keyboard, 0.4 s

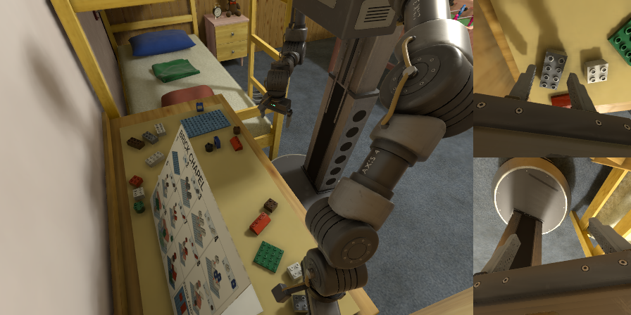R 161 644 849, 8 98 16, -83 -3 55, 110. L 156 620 144, 0 100 0, 1 0 100, 51. Base. Camera 665, -1 72 69, 100 1 0

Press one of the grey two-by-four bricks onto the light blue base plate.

L> f16 w1
